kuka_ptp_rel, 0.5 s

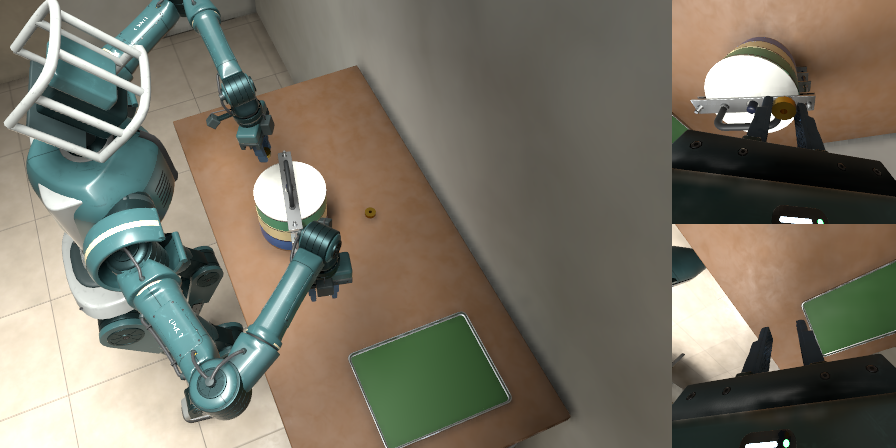R joints 102 80 -91 119 -83 98 -38, 365 -359 256, 0 0 -100, 97 -22 0, 32. L joints 108 31 -102 121 -86 76 59, 377 60 231, 14 -8 -99, 50 87 0, 29. Torso joints 409. Base. Camera 184 -908 1435, 19 50 -85, 93 -38 -1

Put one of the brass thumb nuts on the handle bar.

R: PTP_REL {A1 0.04, A2 -0.02, A3 0.03, A4 -0.01, A5 0.04, A6 0.06, A7 0.02}
L: PTP_REL {A1 0.70, A2 0.81, A3 -3.21, A4 -5.06, A5 -2.33, A6 -0.11, A7 13.14}
L: GRIP(0.3)
